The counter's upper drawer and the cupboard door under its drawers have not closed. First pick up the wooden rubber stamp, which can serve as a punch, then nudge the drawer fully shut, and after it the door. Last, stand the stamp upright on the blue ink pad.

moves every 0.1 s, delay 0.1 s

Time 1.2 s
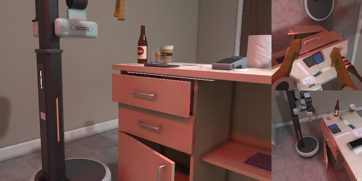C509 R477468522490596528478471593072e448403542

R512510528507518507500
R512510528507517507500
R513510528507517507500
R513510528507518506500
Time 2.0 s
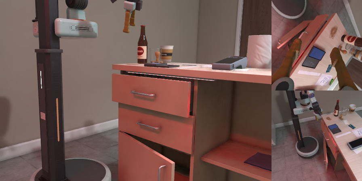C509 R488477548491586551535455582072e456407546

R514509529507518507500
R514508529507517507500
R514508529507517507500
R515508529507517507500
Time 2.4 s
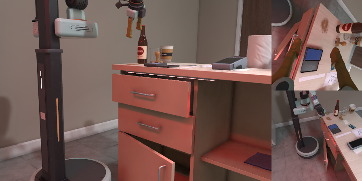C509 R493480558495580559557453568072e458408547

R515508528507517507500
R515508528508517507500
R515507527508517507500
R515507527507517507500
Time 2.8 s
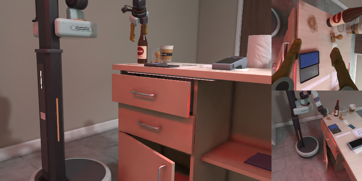C509 R500484572503573569578455544072e462411551

R515507527507517508500
R516507526507517508500
R516507525508517508500
R516507524508517508500
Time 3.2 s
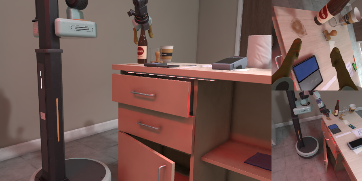C509 R506487583512566574591463519072e465413554

R516507524507517508500
R516508523507516508500
R516509523507516508500
R516509523507517508500
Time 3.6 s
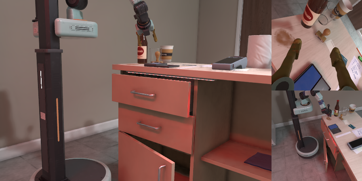C509 R512490592520562576596473496072e467415557

R516509523508517508500
R516510523508517508500
R517510523507516508500
R517510524507516507500
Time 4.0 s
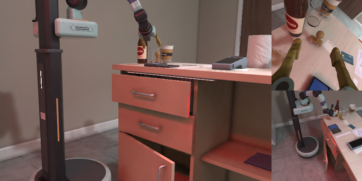C509 R518495602531557576595487471072e471419562

R515510521507515506500
R511509517506512505500
R507505511504508503500
hold
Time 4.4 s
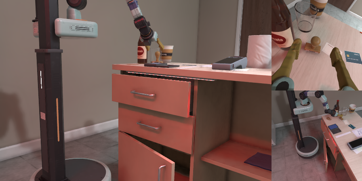C509 R524499611540553575588500453072e473423568

hold
hold
hold
R502504504
R504510510
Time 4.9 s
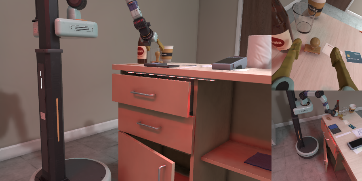C509 R524499611541553574587500451072e473424569

R507516516
R510519520
R510517520
R508513516500500500460
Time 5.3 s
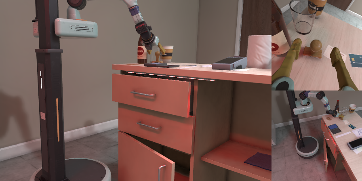C509 R527506618541553574588500452072e475433574

R506508511500500500460
R504505507500500500460
hold
R501501501500500500460
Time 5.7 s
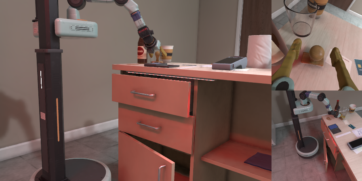C509 R529509623541553575588500452058e475436576

R500500500500500500460
R500500500500500500468
hold
hold
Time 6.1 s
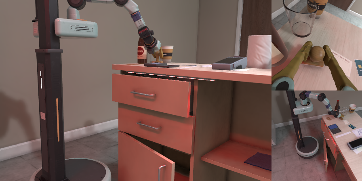C509 R530509623541553574588500452021e476436576

hold
R499498500
R498491498
R498484496
R497480495
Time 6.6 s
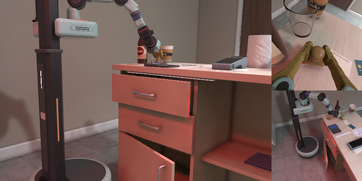C509 R529507622541553574588500452021e475433576

R497480495
R498487497
hold
R500500500
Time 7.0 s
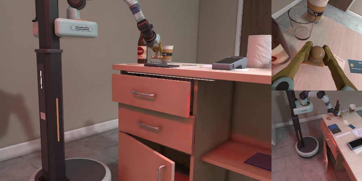C509 R528500620541553574588500452021e474427575

hold
hold
R498499496498498497500
R497498492497496494500
R495497486495493491500
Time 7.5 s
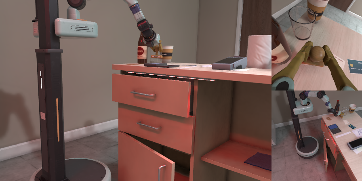C509 R528500619541553574588497453021e474427574

R492498482494491488500
R491498479493489487500
R491498478492489486500
R490498478492489486500
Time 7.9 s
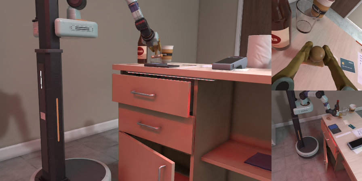C509 R525499613540552575591481464021e474425570

R489498478492489486500
R488498478492489486500
R488499478493489486500
R487500477493489487500
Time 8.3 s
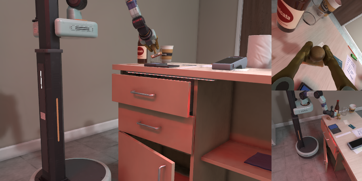C509 R521498603539553575589458482021e472423563

R487500477493488487500
R486501477492488486500
R485501478492489486500
R484502478492489486500
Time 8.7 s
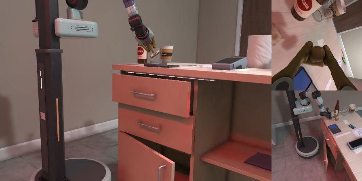C509 R515498594537552577580440502021e470422556

R484502477493489486500
R483503477493488486500
R482504478492488486500
R481506479492488487500
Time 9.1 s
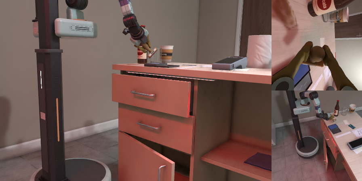C509 R509499584536552577564426520021e467422549

R480506479492489487500
R480507479492489487500
R479508480492488487500
R479510481492488487500
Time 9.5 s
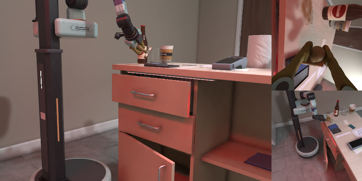C509 R499502574534554577541418539021e462423540

R479512482492488487500
R478513482492487487500
R478514483492487487500
R479516485492487488500
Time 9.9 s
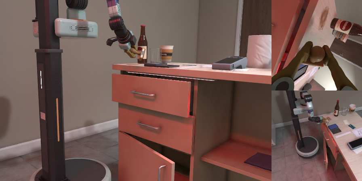C509 R490506566531555577516417553021e458427534

R479518486491487488500
R480520488491487488500
R481522489491487489500
R482524492491487489500
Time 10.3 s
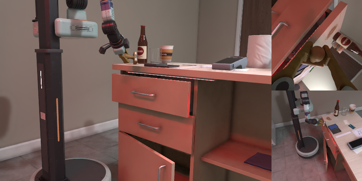C509 R483513561528558576493422562021e455431530

R484525494491487489500
R486528496490486490500
R488530498490486491500
R491532502490486491500
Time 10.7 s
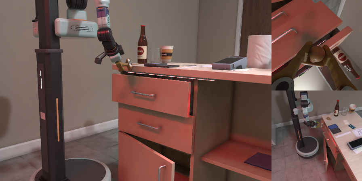C509 R476523558523563574469433567021e453438527

R493534505490486491500
R495537509489486492500
R496538512489486494500
R500535517490487495500
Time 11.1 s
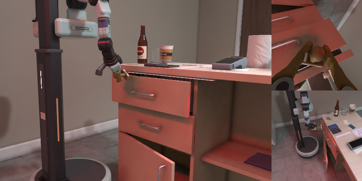C509 R473538561517570569447448567021e455447529

R505529521491489496500
R512517521494494498500
R517506520
R519500519
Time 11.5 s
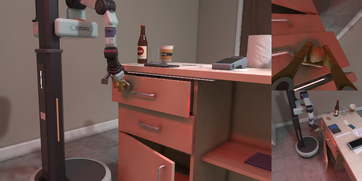C509 R474550569511577562434459563021e461454538

R519499519
R516499516
R513499512
R509499508
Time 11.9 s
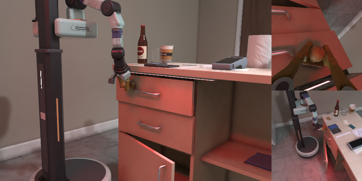C509 R481550576511578562434459563021e466454545

R506499505
hold
R502500502
hold
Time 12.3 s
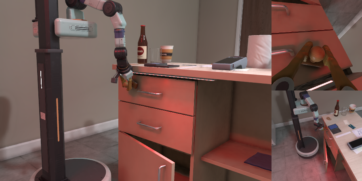C509 R484550578511578562434459563021e468454547

hold
R495500495499501498500
R487499486497503497500
R478497473495506495500
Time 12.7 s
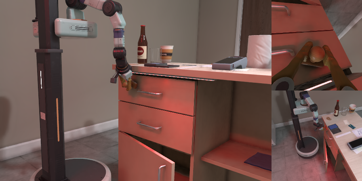C509 R482550577513578561434461564021e467454546

R475497463492508494500
R489501455490509492500
R509507451489510492500
R524512452488510493500
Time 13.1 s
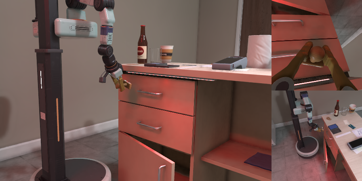C509 R478550559530582548440477577021e458451533

R529513456489509493500
R525511464491507494500
R517507474493505496500
R509504486495503498500
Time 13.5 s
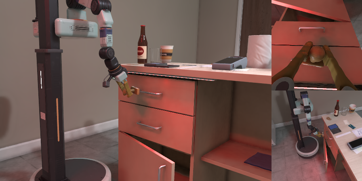C509 R487555544541585534447492584021e456455532

hold
R501500499
hold
hold
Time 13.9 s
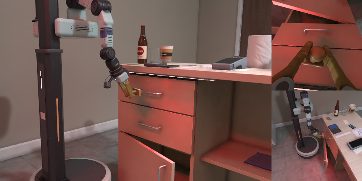C509 R488555543542585532448494585021e456455533

R500501500
R500503500e499504500
R500507500e500507499
R500511500e500511499
R500515500e500515499
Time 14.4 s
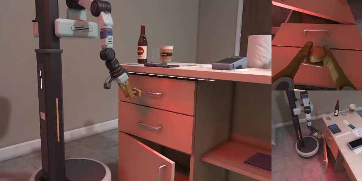C509 R488557543542585532448494585021e456457533

R500518500e499519500
R500522500e499523501
R500524500e498525501
R500522500e499522500
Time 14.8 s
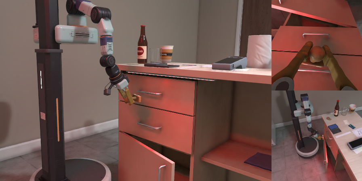C509 R488564543542585532448493585021e456465533

R500520500e500520500
R500520500e500520500
R500519500e500519499
R500521500e500521499
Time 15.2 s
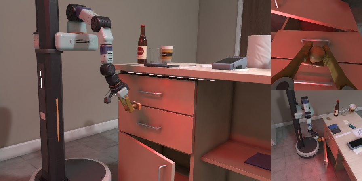C509 R488574543542585532448494585021e456474533

R500522499e500522499
R500524500e499524500
R500522500e500522500
R500522500e500522500
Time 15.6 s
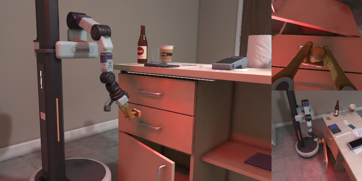C509 R488584543542585532448494585021e456486533

R500521500e500521499
R500522500e500522500
R500521500e500521500
R500520500e500521500
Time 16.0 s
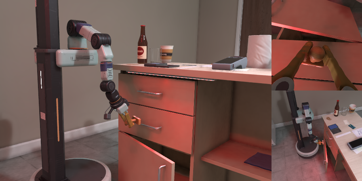C509 R488592543542585532448494585021e456492533

R500520500e500520500
R500520500e500520500
R500520500e500520500
R500519500e500520499
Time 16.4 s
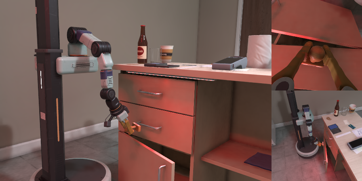C509 R488602543542585532448494585021e456503533

R500521500e500521500
R500521500e500521500
R500521500e499522500
R500518500e500519499
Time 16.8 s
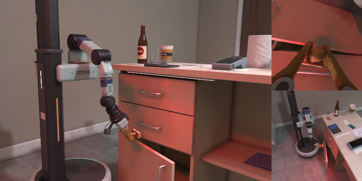C509 R488611543542585532448494585021e456512533

R500519500e500519499
R500522500e500522500
R500522500e499522500
R500520500e500520500
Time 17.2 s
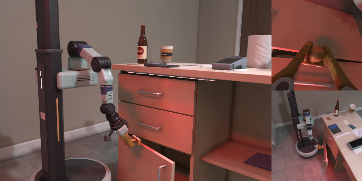C509 R488618543542585532448494585021e456518533

R500518499e500518499
R500520500e500520499
R500522500e500522500
R500522500e500522500
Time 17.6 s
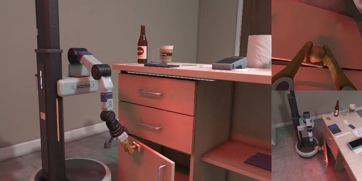C509 R488626543542585532448494585021e456527533

R500520500e500520499
R500518500e501518499
R500515500e501514498
R500510500
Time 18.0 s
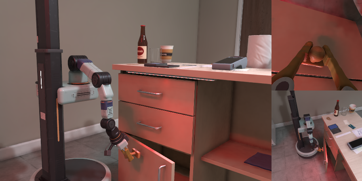C509 R488636543542585532448494585021e456537533

R500506500
hold
hold
hold
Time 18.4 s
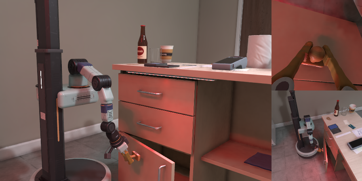C509 R488638543542585532448494585021e456538533

R506500503
R512500507
R518500510500498499500
R522500511500495499500
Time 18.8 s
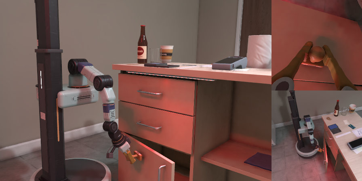C509 R492638545542585532448494585021e458538534

R525500512500492500500
R525500512500490500500
R523500512501489499500
R521500511501489499500
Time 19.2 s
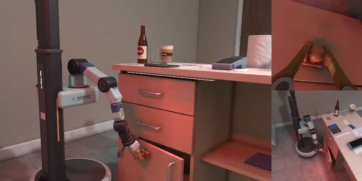C509 R503638550537585538436494577021e462543542

R517500510500491500500
R513500508500494500500
R509500506500496500500
R506500504
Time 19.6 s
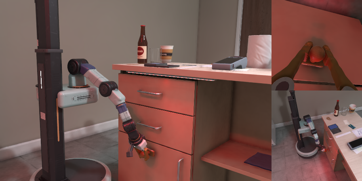C509 R508638554533585541429493570021e462547546

R503500502500499499500
hold
hold
R499490495500497501500
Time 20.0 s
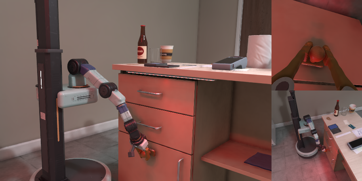C509 R509638554532585542427494568021e462549547

R496479488499493501500
R492466481497488501500
R489458478496486502500
R488453476495485502500
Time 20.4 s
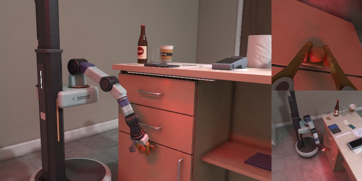C509 R507628549526586543420495559021e464540543

R488451476494485501500
R489450477493485500500
R489450479492486499500
R489449480491487499500
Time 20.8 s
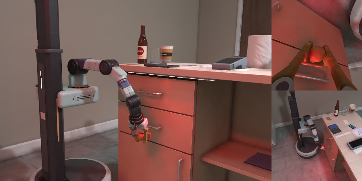C509 R503607539518591539409500542021e464520538

R490448481491487498500
R491448482490487498500
R492448483488487497500
R494448485487487497500
